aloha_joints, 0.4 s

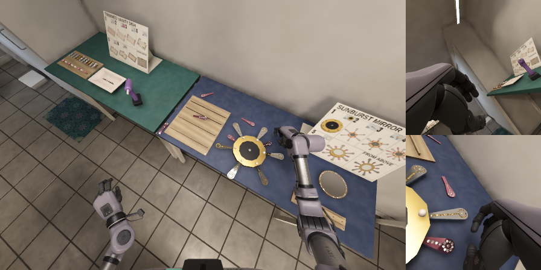R joints 8 29 93 30 -63 -2, 523 -436 56, 0 0 -100, 100 5 0, 11, tips 16 28 108, 22 65 110, 5 43 74, -11 40 66, -27 38 60. L joints -55 24 117 -96 -52 125, 261 399 143, 63 44 -64, -53 -37 -77, 34, tips 15 -22 125, 23 -72 125, 5 -72 125, -11 -40 66, -27 -38 59. Torso joints 634. Base. Head 0 66. Camera 219 0 786, 41 0 -91, 0 -100 0
[-0.956, 0.416, 2.048, -1.669, -0.907, 2.182, 0.36, 0.015, -0.022, 0.125, 0.023, -0.072, 0.125, 0.005, -0.072, 0.125, -0.011, -0.040, 0.066, -0.027, -0.038, 0.059, 0.132, 0.497, 1.626, 0.521, -1.108, -0.031, 0.11, 0.016, 0.028, 0.108, 0.022, 0.065, 0.110, 0.005, 0.043, 0.074, -0.011, 0.040, 0.066, -0.027, 0.038, 0.060, 0.634, 0.000, 0.000, 0.000, 0.001, 1.150]

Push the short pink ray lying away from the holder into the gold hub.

[-0.955, 0.415, 2.048, -1.670, -0.906, 2.181, 0.36, 0.015, -0.022, 0.125, 0.023, -0.072, 0.125, 0.005, -0.072, 0.125, -0.011, -0.040, 0.066, -0.027, -0.038, 0.058, 0.310, 0.218, 1.451, -0.007, -1.156, 0.353, 0.24, 0.016, 0.020, 0.108, 0.023, 0.073, 0.110, 0.005, 0.043, 0.075, -0.011, 0.040, 0.066, -0.027, 0.037, 0.060, 0.634, 0.000, 0.000, 0.000, 0.001, 1.150]
